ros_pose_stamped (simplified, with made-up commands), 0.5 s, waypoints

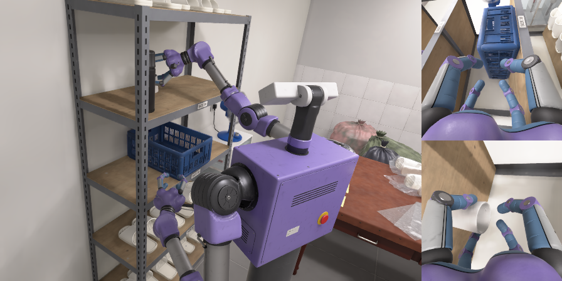R 836 157 1455, 43 79 -44, 77 -7 63, 66, tips 0 -56 178, 30 0 172, 0 29 172, -52 9 178. L 540 141 1017, 86 -50 10, -27 -62 -74, 60, tips 0 40 179, 40 0 179, 0 -39 179, -40 0 179. Camera -463 641 1764, 75 -51 -42, -52 -85 10
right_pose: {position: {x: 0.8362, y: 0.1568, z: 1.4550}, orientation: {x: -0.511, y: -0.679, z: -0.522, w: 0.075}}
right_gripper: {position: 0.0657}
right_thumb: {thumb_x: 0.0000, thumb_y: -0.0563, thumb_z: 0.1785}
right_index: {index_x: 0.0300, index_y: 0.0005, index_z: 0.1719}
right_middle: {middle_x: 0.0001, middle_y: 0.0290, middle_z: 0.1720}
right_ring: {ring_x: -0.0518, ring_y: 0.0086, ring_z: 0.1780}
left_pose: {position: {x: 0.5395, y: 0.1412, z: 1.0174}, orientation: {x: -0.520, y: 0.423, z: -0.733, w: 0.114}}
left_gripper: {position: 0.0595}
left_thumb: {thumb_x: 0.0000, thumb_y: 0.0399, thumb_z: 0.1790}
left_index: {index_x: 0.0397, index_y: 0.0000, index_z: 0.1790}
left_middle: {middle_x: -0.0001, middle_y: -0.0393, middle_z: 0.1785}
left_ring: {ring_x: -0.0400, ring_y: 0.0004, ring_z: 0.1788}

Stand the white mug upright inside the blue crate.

right_pose: {position: {x: 0.7358, y: -0.0116, z: 1.4602}, orientation: {x: -0.480, y: -0.695, z: -0.513, w: 0.153}}
right_gripper: {position: 0.0510}
right_thumb: {thumb_x: 0.0000, thumb_y: -0.0378, thumb_z: 0.1732}
right_index: {index_x: 0.0297, index_y: 0.0006, index_z: 0.1717}
right_middle: {middle_x: 0.0001, middle_y: 0.0295, middle_z: 0.1718}
right_ring: {ring_x: -0.0304, ring_y: -0.0126, ring_z: 0.1706}
left_pose: {position: {x: 0.5395, y: 0.1411, z: 1.0175}, orientation: {x: -0.520, y: 0.423, z: -0.733, w: 0.114}}
left_thumb: {thumb_x: 0.0000, thumb_y: 0.0400, thumb_z: 0.1790}
left_index: {index_x: 0.0393, index_y: -0.0001, index_z: 0.1788}
left_middle: {middle_x: 0.0000, middle_y: -0.0394, middle_z: 0.1785}
left_ring: {ring_x: -0.0401, ring_y: 0.0004, ring_z: 0.1787}
